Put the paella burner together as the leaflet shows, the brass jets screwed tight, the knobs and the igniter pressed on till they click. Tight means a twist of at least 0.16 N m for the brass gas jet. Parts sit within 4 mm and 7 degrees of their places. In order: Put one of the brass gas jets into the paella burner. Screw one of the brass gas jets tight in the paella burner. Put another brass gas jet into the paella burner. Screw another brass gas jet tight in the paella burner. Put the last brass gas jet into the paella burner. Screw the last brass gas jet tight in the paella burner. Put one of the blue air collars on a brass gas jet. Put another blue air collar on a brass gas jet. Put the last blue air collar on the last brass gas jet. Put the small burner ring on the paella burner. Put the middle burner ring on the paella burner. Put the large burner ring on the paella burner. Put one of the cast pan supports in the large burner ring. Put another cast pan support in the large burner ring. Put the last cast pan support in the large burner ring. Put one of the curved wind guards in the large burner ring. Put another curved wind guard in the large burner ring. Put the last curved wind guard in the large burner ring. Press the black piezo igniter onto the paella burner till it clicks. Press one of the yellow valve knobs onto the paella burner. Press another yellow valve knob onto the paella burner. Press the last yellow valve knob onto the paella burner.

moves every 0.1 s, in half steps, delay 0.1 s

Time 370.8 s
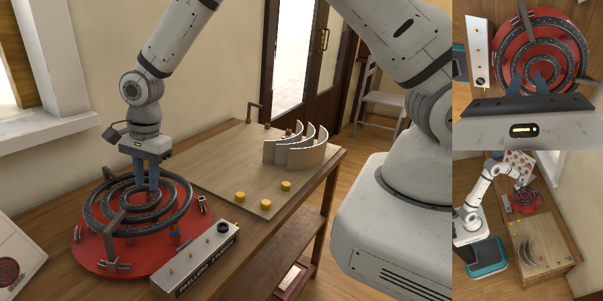C528 R454596392491600496410494544029e520471379

R564498627505538506500
R564498627505538506500
R566498626503538507500
R566498626503538507500
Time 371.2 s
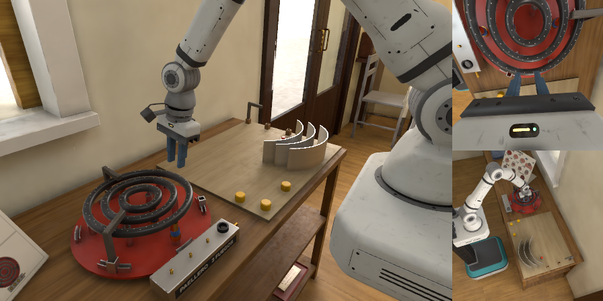C528 R467596419486599502426488567029e528467392

R564498627504538509500
R564498627503538510500
R564496627503538510500
R565496629503536510500
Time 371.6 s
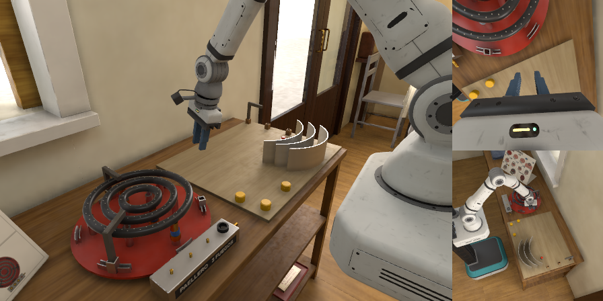C528 R480595445480598508448483584029e537465404

R566498626501536511500
R566498626501538511500
R564498627499538512500
R564496627500536513500
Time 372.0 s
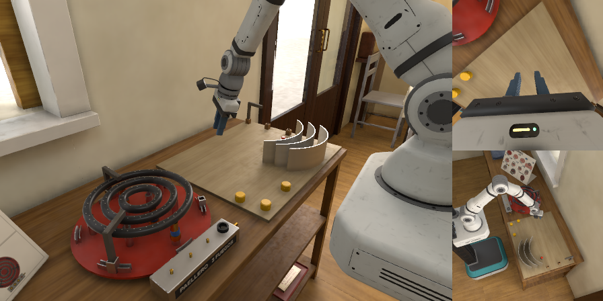C528 R493595472475596514474480594029e546467417

R566498626500536513500
R566498626500536513500
R564498627498536514500
R564496627498536514500
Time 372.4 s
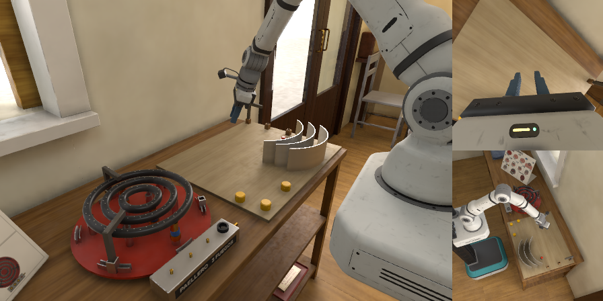C528 R507594498470593519501480598029e555472429

R564496627496536515500
R563496625497536517500
R564498627497536517500
R566498626497534517500
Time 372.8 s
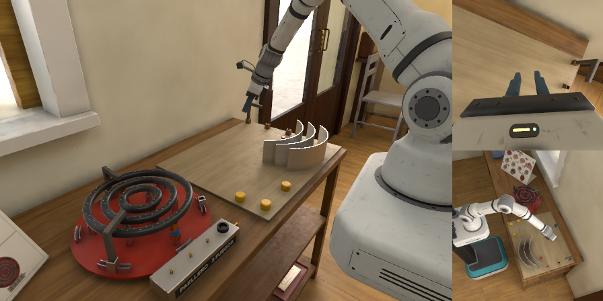C528 R520594525465590525528485595029e564481441

R566498626495534518500
R563496625495534518500
R561496621495532518500
R552498602496526515500
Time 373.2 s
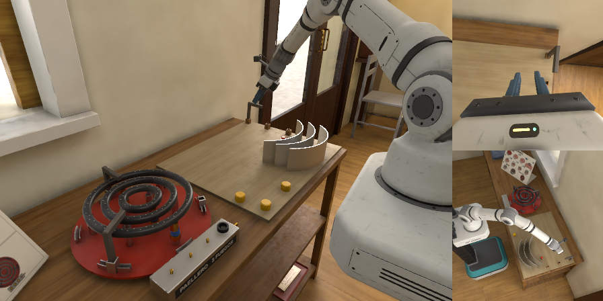C528 R533593551461587530551493586029e572495453

R540504578497520512500
R523514547500514509500
R510522526500508504500
R503516510
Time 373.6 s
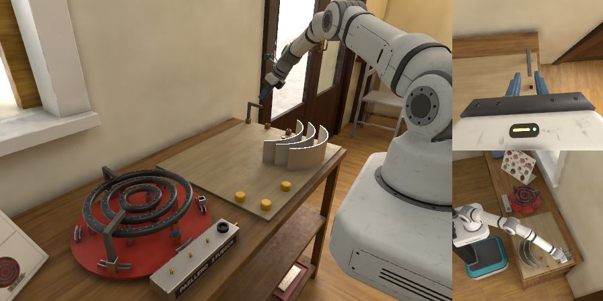C528 R540595565458585533562500578029e578511460

hold
hold
hold
hold
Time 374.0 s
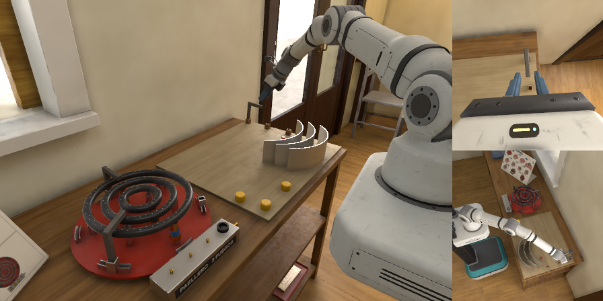C528 R540596566458584534563500578029e578514461

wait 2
R495516504
R490534507
R484546512501500502500
R483540515
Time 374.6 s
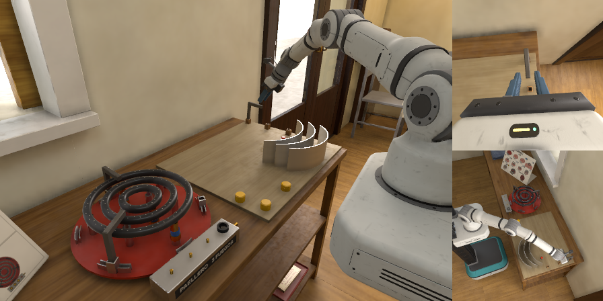C528 R539600567458585533562500578029e578517461

R484536512
R487528511
R492516506
hold
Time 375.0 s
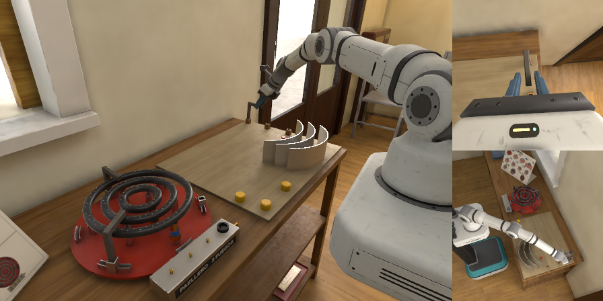C528 R536607569458584534562500578029e576528463

hold
R500500500500500500471
hold
hold
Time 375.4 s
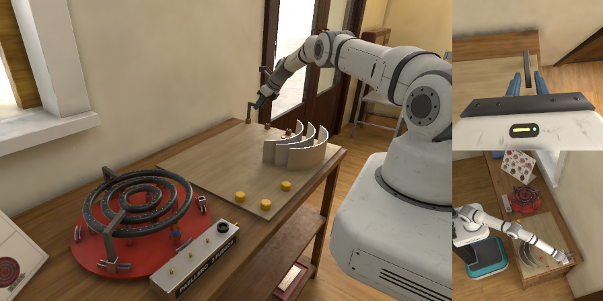C528 R536608570458584534563500578029e576530463

hold
hold
hold
hold
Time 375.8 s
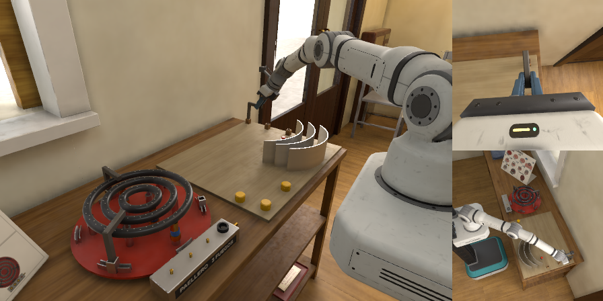C528 R535608570458584534563500578012e576530463

hold
R500480500
R500458500
R501442497
R497444490500502500500
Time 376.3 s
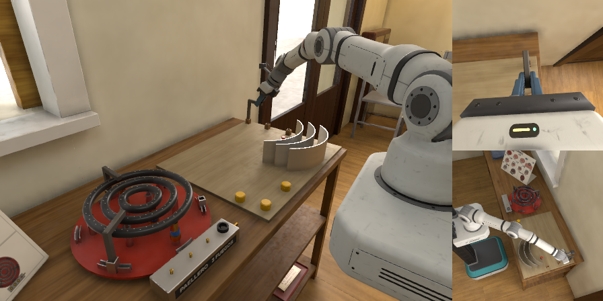C528 R535603570458584534563500578012e576527463

R491460478496508500500
R483478460493514499500
R472490433489522496500
R463494411485530496500
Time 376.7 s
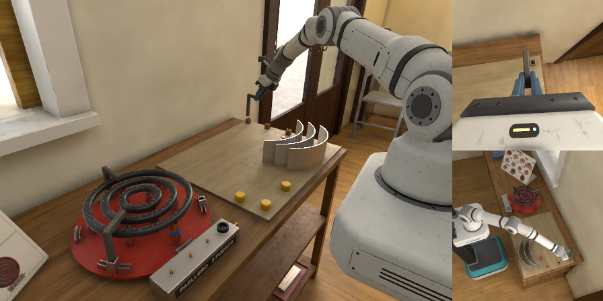C528 R533596564461586534568502573012e574514460

R455492389482538495500
R450494375482544495500
R448494370482546495500
R448494370482548495500
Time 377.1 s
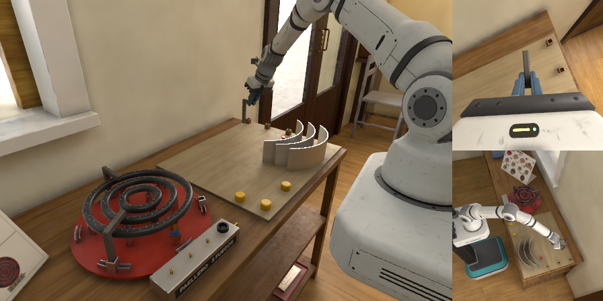C528 R524596540473591533586507550012e566493450

R448494370484548494500
R446494371488548493500
R446496371489548492500
R446494371490548494500
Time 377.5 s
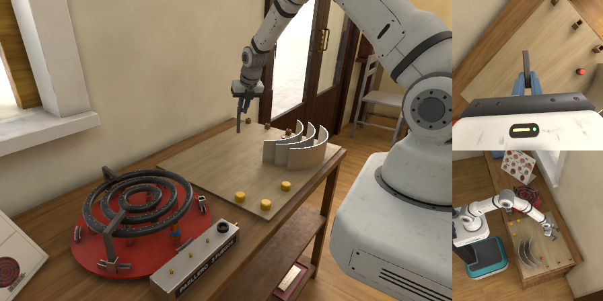C528 R513595513488595530598507518012e555479436

R448494370492550493500
R448494370494550492500
R449494371498550492500
R447494372500550491500
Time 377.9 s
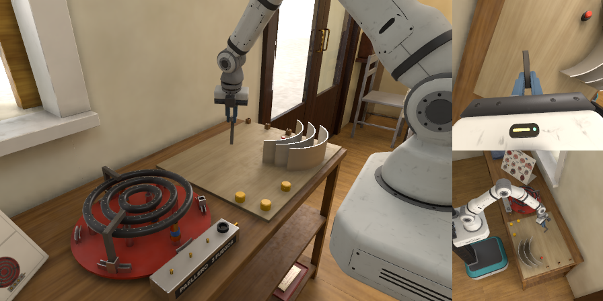C528 R502594486503596527598502482012e545472423

R447492372500550491500
R446494371502550490500
R446494371505550491500
R446494371506548490500
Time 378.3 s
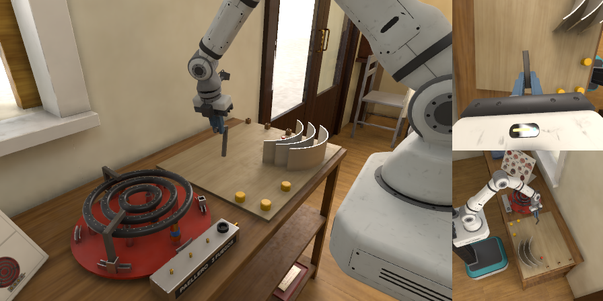C528 R492593460518595524586496449012e535470409

R446494371508548489500
R446494371510548488500
R447494372513548489500
R449494376513546489500
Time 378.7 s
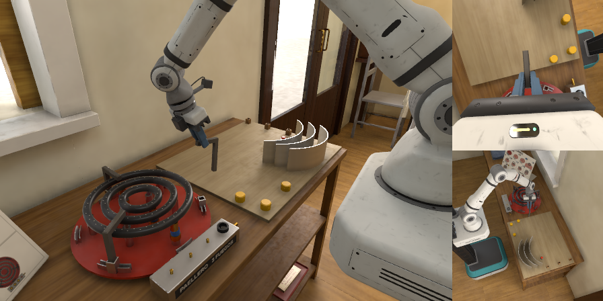C528 R481592433533592522563496423012e524472396

R457494392511540490500
R464496413510532493500
R475504439508522494500
R483514461505514496500
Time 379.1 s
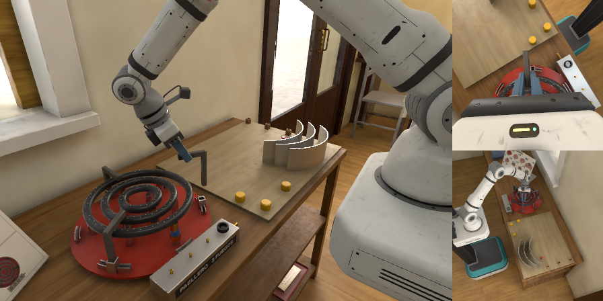C528 R473591412544588519541500409012e516477385

R490526480
R497532493500502500500
R499522498
hold
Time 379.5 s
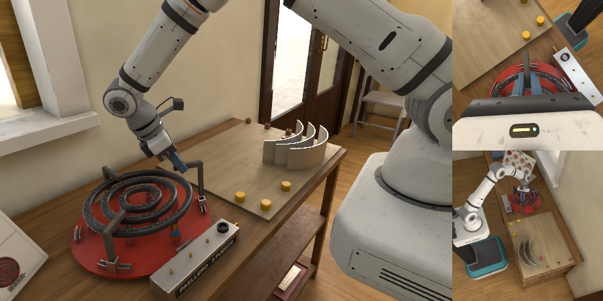C528 R471596408546587518536500407012e512482382

hold
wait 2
R500502500501500497500
R500506500
R500508500
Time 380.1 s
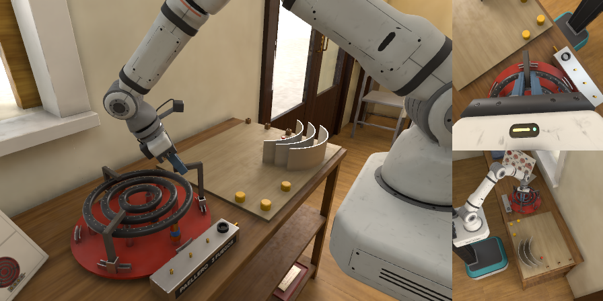C528 R471597408546587518537500407012e511483382

R500508500502502499500
R500508500
R500510500
R500510500
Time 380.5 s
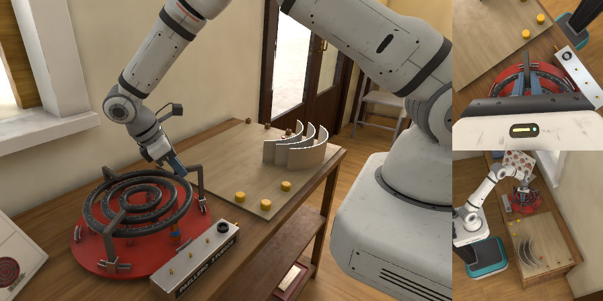C528 R471599408547586519536501407012e510485382

R500510500
R500510500
R500508500
R500508500
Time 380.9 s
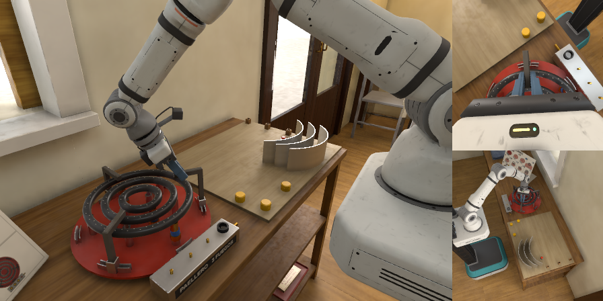C528 R471601408547586519536501407012e509487383

R500508500
R500510500
R500510500
R502510499
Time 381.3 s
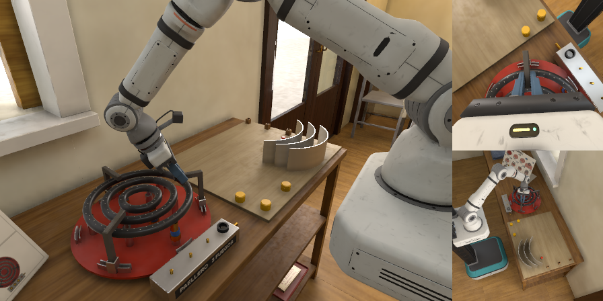C528 R471603408547587519536501407012e508488383

R502510499
R500510500
R500508500
R500506500
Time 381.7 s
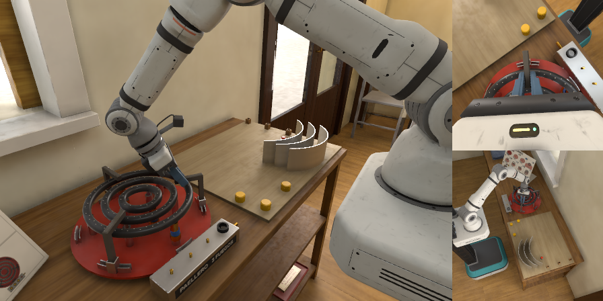C528 R471606408547586519536501407012e508489383

hold
hold
R500498500500500500500
hold
hold
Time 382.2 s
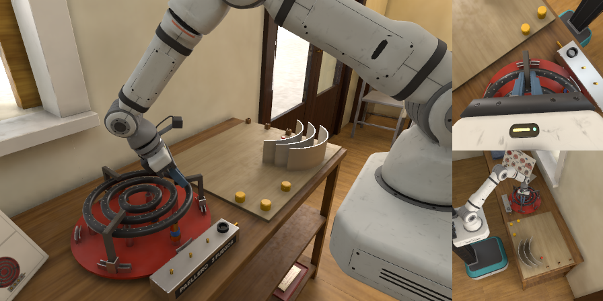C528 R471606408547586519536501407012e507490383

hold
R500500500500500500515
hold
hold
hold
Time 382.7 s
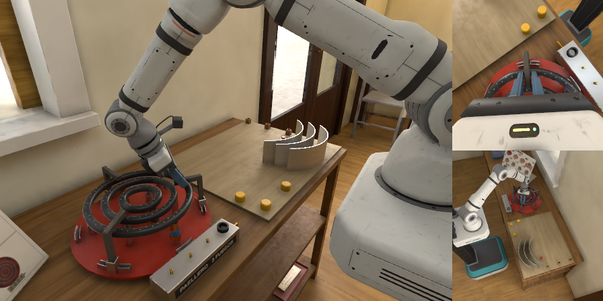C528 R471606408547586519536501407020e507490383

hold
hold
R503478501
R503458501500498500500
R508448503498494501497
